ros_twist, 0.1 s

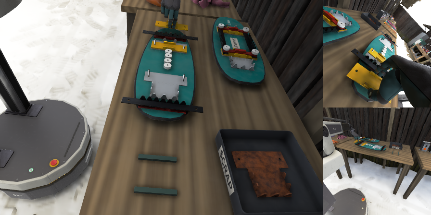R 731 225 930, -1 0 -100, -1 -100 0, 40, tips 15 16 122, 24 70 124, 6 72 122, -8 28 64, -17 31 56. Base. Camera 703 -666 1338, 3 68 -73, 99 7 10

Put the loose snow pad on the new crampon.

twist: {linear: {x: -0.005, y: -0.157, z: 0.092}, angular: {x: -0.01, y: 0.00, z: -0.08}}
gripper: {position: 0.025}
thumb: {thumb_x: 0.000, thumb_y: 0.000, thumb_z: 0.000}
index: {index_x: 0.000, index_y: 0.000, index_z: 0.000}
middle: {middle_x: 0.000, middle_y: 0.000, middle_z: 0.000}
ring: {ring_x: 0.000, ring_y: 0.000, ring_z: 0.000}
little: {little_x: 0.000, little_y: 0.000, little_z: 0.000}
cmd_vel: {linear: {x: 0.000, y: 0.000}, angular: {z: 0.00}}
